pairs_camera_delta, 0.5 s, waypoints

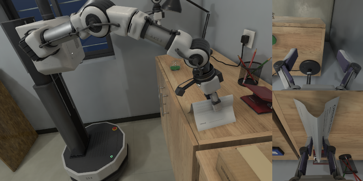R 283 50 562, 48 73 49, -11 -50 86, 26. L 166 -432 1137, 15 84 52, -4 -52 86, 96. Camera 1302, -16 -84 -51

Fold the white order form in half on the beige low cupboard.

R: position x=-3 y=-10 z=-6 rotation rx=+0.0 ry=-0.1 rz=+0.2 | L: position x=+0 y=+0 z=+0 rotation rx=-0.1 ry=+0.1 rz=-0.1
